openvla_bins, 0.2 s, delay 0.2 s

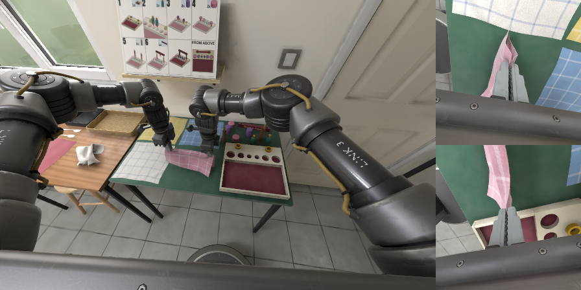R -38 41 680, 0 66 75, 16 -74 65, 2. L -235 15 703, 0 66 75, 15 -74 66, 3. Base. Head 3 49. Camera 1446, 0 -66 -75

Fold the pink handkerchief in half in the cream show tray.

128 119 117 128 128 128 1 128 118 117 128 128 128 11 128 128 128 128 128
